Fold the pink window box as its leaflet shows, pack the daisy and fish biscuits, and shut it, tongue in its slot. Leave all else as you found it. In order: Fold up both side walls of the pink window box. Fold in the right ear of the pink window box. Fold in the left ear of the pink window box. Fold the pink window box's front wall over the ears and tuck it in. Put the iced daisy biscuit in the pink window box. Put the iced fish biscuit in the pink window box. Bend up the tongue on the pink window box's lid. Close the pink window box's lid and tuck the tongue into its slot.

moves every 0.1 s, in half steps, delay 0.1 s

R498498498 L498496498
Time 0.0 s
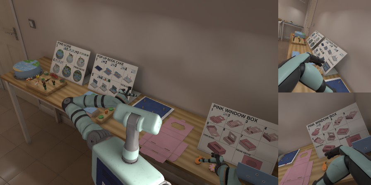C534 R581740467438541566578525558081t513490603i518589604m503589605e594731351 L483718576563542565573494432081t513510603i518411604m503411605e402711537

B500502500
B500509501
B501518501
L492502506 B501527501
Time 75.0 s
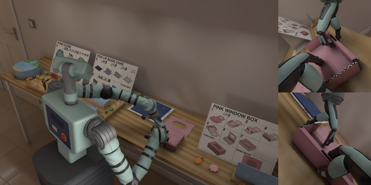C534 R536789537503600504553495585009t512532604i517554604m504554603e486778461 L530789563489599494411493545081t512510603i517411604m504411605e446725590

Rt500500499m500501500
hold
Rt500502500 Lm499506502
Rt500502500
Ri500498500m500498500
Rt500502499i500497499
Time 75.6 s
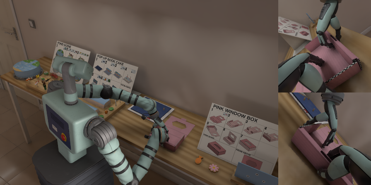C534 R536789537503600504553495585013t512531604i517557604m503557603e486777461 L530789563489599494411493546081t512510603i517411604m503411606e445725591

hold
Rt500503499
Ri499497500m501498499
Lm500505502
Ri500496499
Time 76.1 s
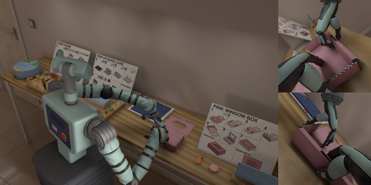C534 R536789537503600504553495585013t512531603i517557604m504556604e486777461 L530789563489599494411493546081t512510603i517411604m503411605e445725590

Rm500497499
L492510502
Rt500503499 L492502502
L494488502504500504500
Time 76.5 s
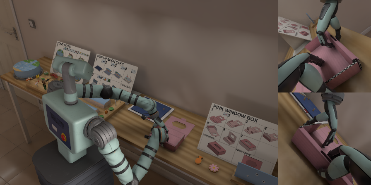C534 R536789537503600504553495585011t512532603i517556604m504555603e486777461 L530789563489599494411493546081t512510603i517411604m504411606e445725590

L490464501506498496500m500505501
L480442497509496486500m500500499
Rt500504499m499499499 L468444492511496483500m500496498
L463458486511498483500
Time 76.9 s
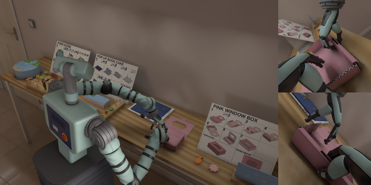C534 R536789537503600504553495585011t512531603i517555604m504555603e486778461 L528781563496600500410496543081t513510603i517411604m503414606e443715602

L461472478509498482500m500497499
L459482474509498482500e491454520
L459492472507500484500e493476514
L461500472505500488500e491500512
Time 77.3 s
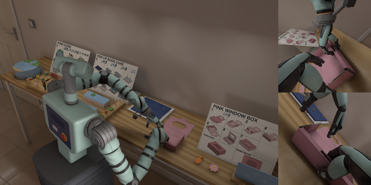C534 R536789537503600504553495585011t512532603i517555604m503555603e486778461 L520776559510599508409506542081t513510603i517411604m503411605e440705607

Rt501504499 L463508472504500492500
Rm501499500 L467512472504500492500
L479508481502500494500
Rt501505499
